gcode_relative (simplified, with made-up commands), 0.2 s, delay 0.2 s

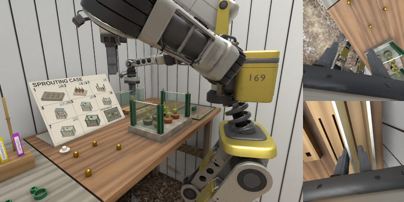R 593 -397 910, 0 0 -100, 94 -33 0, 19. L 350 240 1124, 0 0 -100, 44 -90 0, 64. Base. Camera 76 696 1156, 31 -92 -25, -95 -32 -2

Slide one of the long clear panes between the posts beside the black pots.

T1 G91 G1 X-0.1 Y0.2 Z3.5 A0.0 B0.0 C0.0 S0.0
